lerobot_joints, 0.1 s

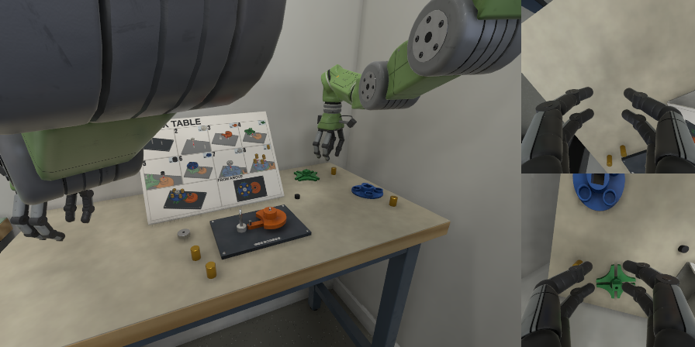R joints 29 20 35 44 140 121 12, 541 -452 918, 2 1 -100, -13 99 0, 42, tips 19 -29 146, 18 29 147, -18 29 147, -18 -29 146. L joints 15 6 44 53 133 130 -104, 540 321 923, 0 0 -100, 74 -67 0, 43, tips 18 30 146, 18 -30 146, -18 -30 146, -18 30 146. Torso joints 800. Base. Camera -24 217 1183, 78 -51 -37, -56 -83 -3
{"right_j1.pos": 29.3, "right_j2.pos": 19.7, "right_j3.pos": 34.9, "right_j4.pos": 43.9, "right_j5.pos": 139.7, "right_j6.pos": 120.6, "right_j7.pos": 12.2, "right_grip.pos": 34, "right_thumb_x.pos": 18.6, "right_thumb_y.pos": -29.4, "right_thumb_z.pos": 146.2, "right_index_x.pos": 18.4, "right_index_y.pos": 29.1, "right_index_z.pos": 146.9, "right_middle_x.pos": -18.4, "right_middle_y.pos": 28.8, "right_middle_z.pos": 146.7, "right_ring_x.pos": -18.4, "right_ring_y.pos": -29.2, "right_ring_z.pos": 146.3, "left_j1.pos": 15.2, "left_j2.pos": 6.0, "left_j3.pos": 44.4, "left_j4.pos": 52.8, "left_j5.pos": 133.4, "left_j6.pos": 129.5, "left_j7.pos": -104.0, "left_grip.pos": 34, "left_thumb_x.pos": 18.4, "left_thumb_y.pos": 29.6, "left_thumb_z.pos": 146.3, "left_index_x.pos": 18.4, "left_index_y.pos": -29.5, "left_index_z.pos": 146.4, "left_middle_x.pos": -18.4, "left_middle_y.pos": -29.5, "left_middle_z.pos": 146.4, "left_ring_x.pos": -18.4, "left_ring_y.pos": 29.6, "left_ring_z.pos": 146.4, "t1.pos": 800.4, "forward.pos": 0.0, "left.pos": 0.0, "turn_left.pos": 0.0}

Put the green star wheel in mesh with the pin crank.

{"right_j1.pos": 27.4, "right_j2.pos": 23.7, "right_j3.pos": 28.1, "right_j4.pos": 44.3, "right_j5.pos": 147.7, "right_j6.pos": 110.7, "right_j7.pos": 19.5, "right_grip.pos": 34, "right_thumb_x.pos": 18.6, "right_thumb_y.pos": -29.3, "right_thumb_z.pos": 146.2, "right_index_x.pos": 18.4, "right_index_y.pos": 29.0, "right_index_z.pos": 146.5, "right_middle_x.pos": -18.4, "right_middle_y.pos": 29.4, "right_middle_z.pos": 146.3, "right_ring_x.pos": -18.4, "right_ring_y.pos": -29.5, "right_ring_z.pos": 146.3, "left_j1.pos": 15.1, "left_j2.pos": 5.9, "left_j3.pos": 44.6, "left_j4.pos": 52.9, "left_j5.pos": 133.3, "left_j6.pos": 129.7, "left_j7.pos": -104.1, "left_grip.pos": 35, "left_thumb_x.pos": 18.4, "left_thumb_y.pos": 29.6, "left_thumb_z.pos": 146.3, "left_index_x.pos": 18.4, "left_index_y.pos": -29.8, "left_index_z.pos": 147.0, "left_middle_x.pos": -18.4, "left_middle_y.pos": -29.8, "left_middle_z.pos": 147.0, "left_ring_x.pos": -18.4, "left_ring_y.pos": 29.9, "left_ring_z.pos": 147.0, "t1.pos": 800.3, "forward.pos": 0.0, "left.pos": 0.0, "turn_left.pos": 0.0}
